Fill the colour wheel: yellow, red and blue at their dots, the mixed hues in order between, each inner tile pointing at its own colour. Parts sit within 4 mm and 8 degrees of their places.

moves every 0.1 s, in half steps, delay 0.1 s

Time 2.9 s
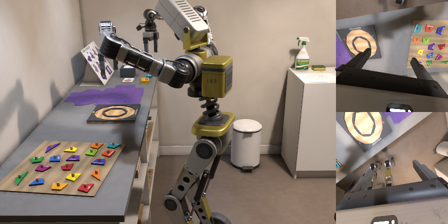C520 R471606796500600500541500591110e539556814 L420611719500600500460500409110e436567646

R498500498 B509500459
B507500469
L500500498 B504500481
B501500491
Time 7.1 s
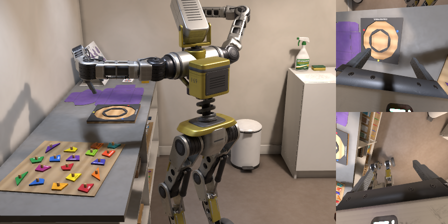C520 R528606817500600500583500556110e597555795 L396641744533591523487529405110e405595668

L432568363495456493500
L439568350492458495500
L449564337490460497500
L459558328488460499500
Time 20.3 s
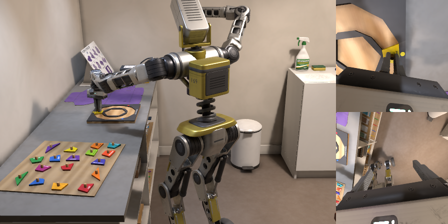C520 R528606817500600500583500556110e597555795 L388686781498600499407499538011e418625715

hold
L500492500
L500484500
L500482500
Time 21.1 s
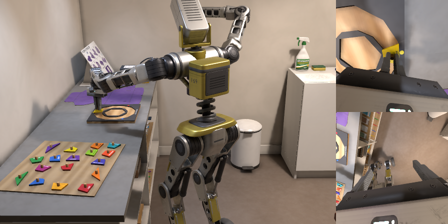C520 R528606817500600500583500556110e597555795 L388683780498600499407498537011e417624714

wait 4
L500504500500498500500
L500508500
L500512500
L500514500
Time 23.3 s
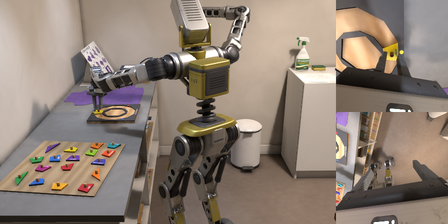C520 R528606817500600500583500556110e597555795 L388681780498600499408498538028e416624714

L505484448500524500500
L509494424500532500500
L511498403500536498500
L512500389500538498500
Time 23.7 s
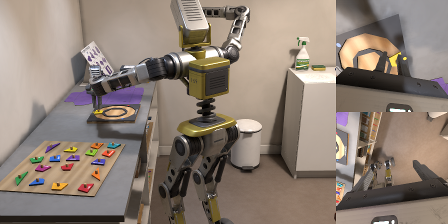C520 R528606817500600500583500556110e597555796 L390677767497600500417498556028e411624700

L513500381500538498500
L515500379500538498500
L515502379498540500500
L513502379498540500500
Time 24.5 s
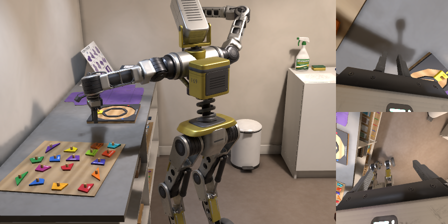C520 R528606817500600500583500556110e597555796 L396677713498600501463498593028e412607647

L513500379500538498500
L513500377500538500500e562410441
L513500377500538500500
L513500379500538500500
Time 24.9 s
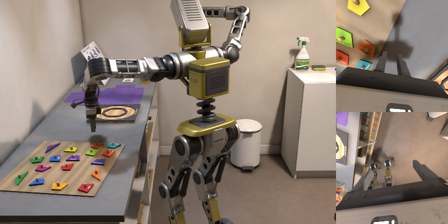C520 R528606817500600500583500556110e597555796 L399677689499600501488499599028e424586632

L513500379498538500500
L513500379498538500500e561456471
L513500379498540500500e561470471
L513500379500540500500e559480473
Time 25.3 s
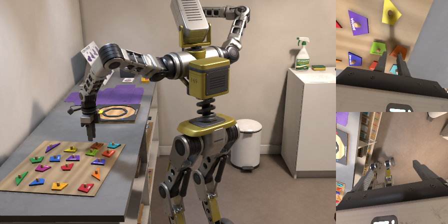C520 R528606817500600500583500556110e597555796 L402677659499600501520499598028e438572624

L513500379500540498500e559490471
L513500379498540500500e559504469
L513500379498540500500
L515500379498540500500
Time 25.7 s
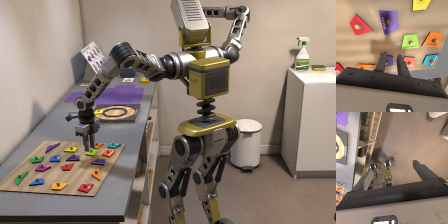C520 R528607817500600500583500556110e597555796 L405677632500600501548499588028e452570617

L515500379498540500500
L513500379498540500500e547538472
L513502379500540500500
L513506383500540500500
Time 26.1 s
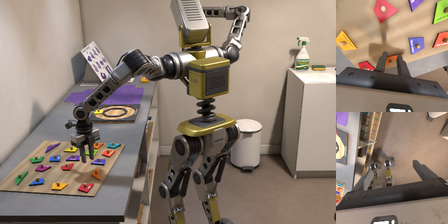C520 R528606817500600500583500556110e597555796 L408677604500600501572499570028e463576611

L512510391498538500500
L510514407498532500500
L507516424498528500500
L503516446498520502500
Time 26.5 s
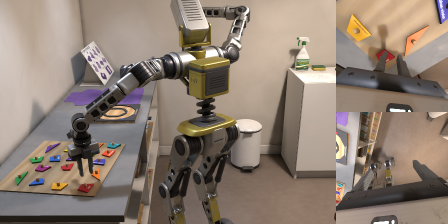C520 R528606817500600500583500556110e597555796 L411679584500600501586499551028e467587608

L503516468498512500500
L501512486498506500500
hold
L500500498
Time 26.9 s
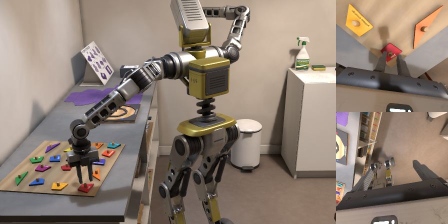C520 R528606817500600500583500556110e597555796 L412683576500600500591500541028e466593607

L500500500500500500500
L500500500
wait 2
L498508496
L495518493
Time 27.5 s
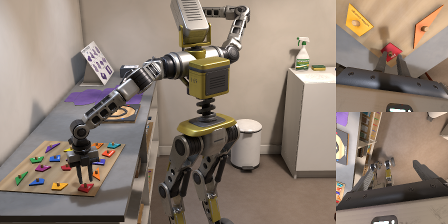C520 R528606817500600500583500556110e597555796 L412683575500600500591500541028e466593607

L494522495
L498520498
L500512500
L500506500500500500472
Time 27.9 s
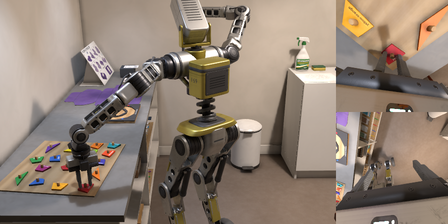C520 R528606817500600500583500556110e597555796 L411688575500600500591500541028e464596607

hold
hold
hold
L500498500
L500482500
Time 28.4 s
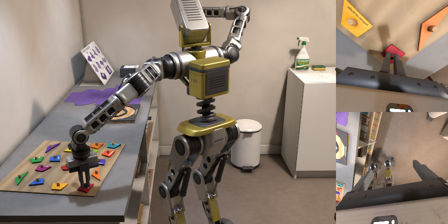C520 R528606817500600500583500556110e597555796 L411688575500600500591500541011e464597607

L500464500
L499456506
L497456516
L493468535e510468503
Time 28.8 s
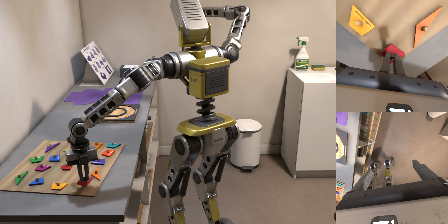C520 R528606817500600500583500556110e597555796 L411680576500600500591500542011e465592607

L487482559e508470505
L480490585e499470506
L479496602
L480498615
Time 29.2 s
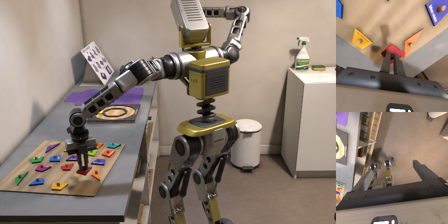C520 R528606817500600500583500556110e597555795 L407676591500600500591500541011e466585608

L481500619
L481500621
L483500621e462480517
L487500621e458488518
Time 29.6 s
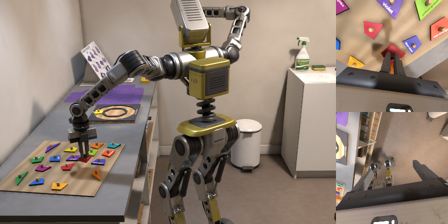C520 R528606817500600500583500556110e597555795 L403676617500600500591500541011e460577612

L489500622500498500500e454490520
L489500622500494500500e448498521
L491500622500492500500e446504523
L495500622502492500500e444514525
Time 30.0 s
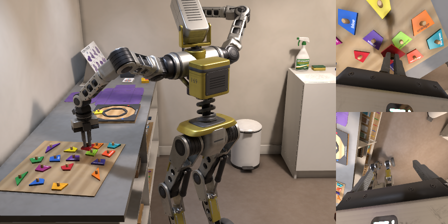C520 R528606817500600500583500556110e597555795 L401676644500600500590500544011e450575616

L497500622502490500500e442522525
L499500620500488500500e437532528
L501500621500486500500e435544534
L505500621500484500500
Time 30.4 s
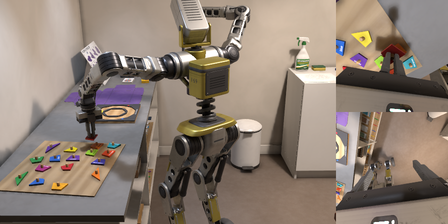C520 R528606817500600500583500556110e597555796 L400676668500600500587500549011e436579622

L505500621500482500500
L507500621500480500500
L509500621502480500500
L513500622502478500500
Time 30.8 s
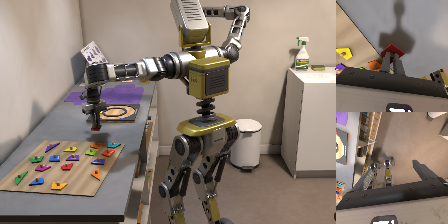C520 R528606817500600500583500556110e597555796 L401676696500600499580500560011e421592633

L515500622500476500500
L517500620500474500500
L519500620500472502500
L523500621500470502500e474550610
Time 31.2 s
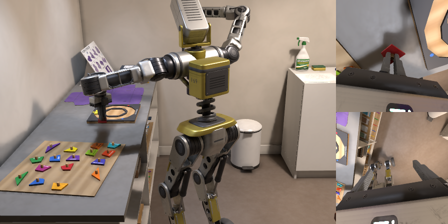C520 R528606817500600500583500556110e597555796 L405676726500600500566500575011e410609652

L525500621502468500500e486544615
L525498621502468500500e496538614
L529500619500466500500
L531500619500464500500
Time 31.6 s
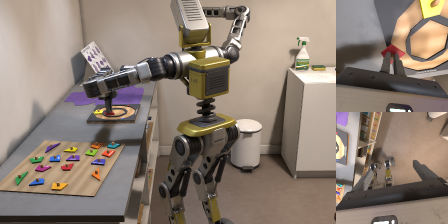C520 R528606817500600500583500556110e597555795 L410676749500600500548500588011e407619677

L534500618502464500500
L536500616502462502500
L538500614502462500500
L535502606500466500500
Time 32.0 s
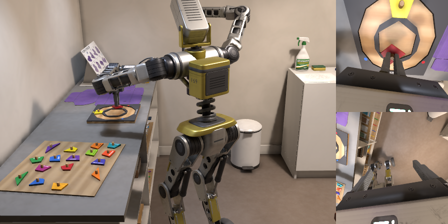C520 R528606817500600500583500556110e597555795 L418676779500600500518500598011e412624704

L532502593500470500500
L526504571502474502500
L518510548502480502500
L507518529502490500500
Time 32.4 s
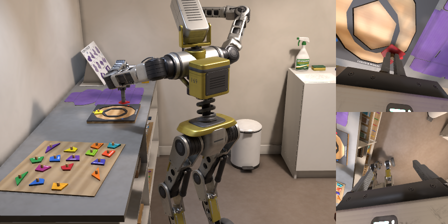C520 R528606817500600500583500556110e597555795 L425677797500600499496501600011e423623724

L503524514502496500500
L502526502
L500524500
L500514500
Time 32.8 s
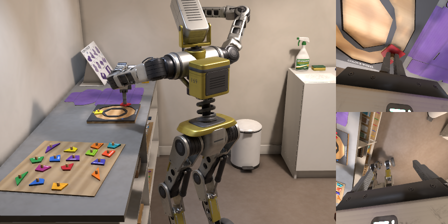C520 R528606817500600500583500556110e597555795 L426681800500600500492500600011e427624728

hold
hold
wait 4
L500502498
L500506498
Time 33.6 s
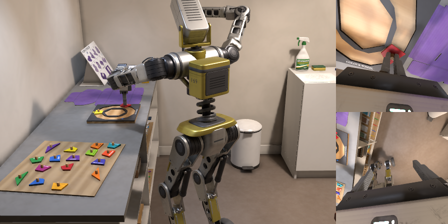C520 R528606817500600500583500556110e597555796 L426683800500600500492500600011e427625728

L500512500
L500514500
L502510500
L500506500
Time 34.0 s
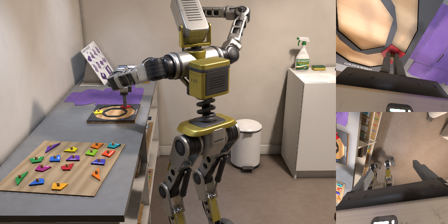C520 R528606817500600500583500556110e597555796 L426686800500600500492500600011e427626728

hold
hold
L500500500500498500517
hold
L500500500500500500500
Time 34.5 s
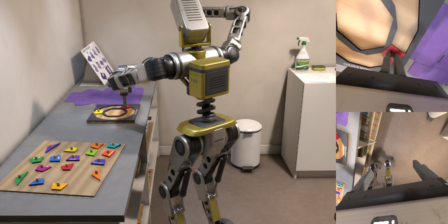C520 R528606817500600500583500556110e597555796 L426686800499600500492500600014e427626728

hold
L500498500
L500484500
L500468498
L497462492
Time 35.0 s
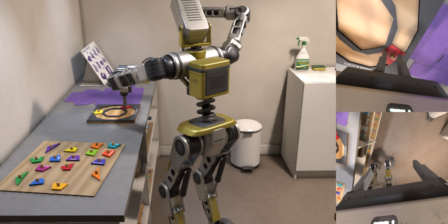C520 R528606817500600500583500556110e597555796 L426685800499600500492500600028e427626728

L493468483
L484478460
L476488438
L468496413
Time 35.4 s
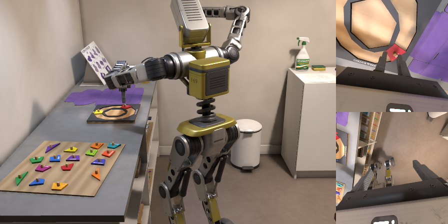C520 R528607817500600500583500556110e597555796 L424678795499600501492499600028e422624723

L461500396
L456500388
L455500381
L455500379
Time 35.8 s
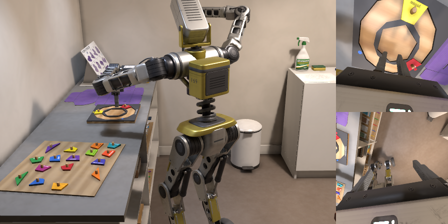C520 R528606817500600500583500556110e597555796 L417677776499600501492499600028e411625701

L455502379498502498500
L455502381
L455502381
L455500381500500500500
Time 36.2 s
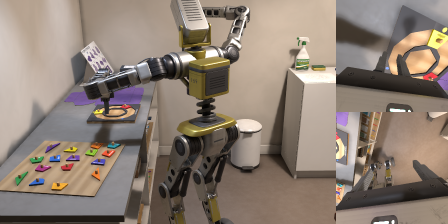C520 R528606817500600500583500556110e597555796 L405677746500600500493500600028e407620674

L455500381
L455500381
L455500381
L453500381
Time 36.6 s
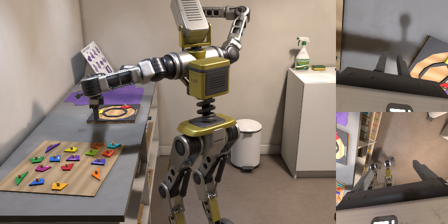C520 R528606817500600500583500556110e597555796 L397677723500600501493499600028e411609650

L453500381
L455500379
L455500379
L455500381e533460467
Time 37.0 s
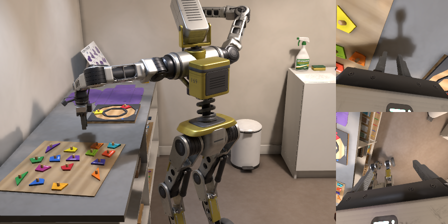C520 R528606817500600500583500556110e597555796 L385677693500600501493499600028e419594636

L455500381500502500500e529474472
L455502381e524482478
L454504383
L458508390
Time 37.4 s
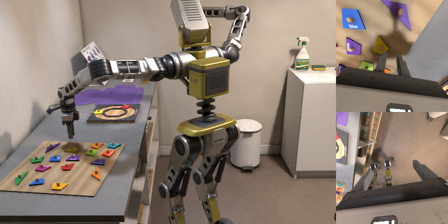C520 R528606817500600500583500556110e597555796 L375677667500600501493499600028e426587629

L461512398
L467516417
L476518438
L484518460498502500500
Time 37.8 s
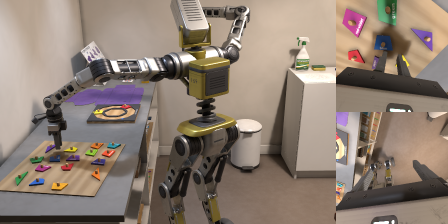C520 R528606817500600500583500556110e597555795 L366680644500600501493499600028e426587629

L490516477
hold
L500502498
hold
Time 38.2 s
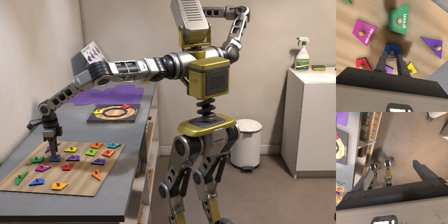C520 R528606817500600500583500556110e597555795 L364683638500600500494500600028e425590630

hold
hold
L500510500
L498520500
L498522500
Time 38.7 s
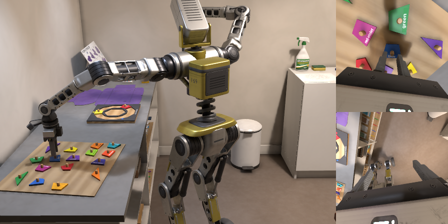C520 R528606817500600500583500556110e597555795 L364684638500600500494500600028e424590630

L500518500
L500512500
L500506500500500500472
hold
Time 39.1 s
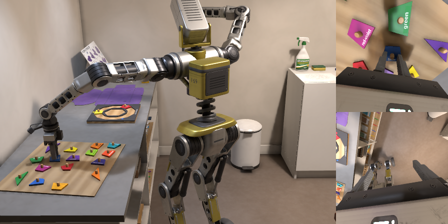C520 R528606817500600500583500556110e597555795 L364688638500600500494500600028e423592631

hold
hold
L500498500
L500480500
L500462502
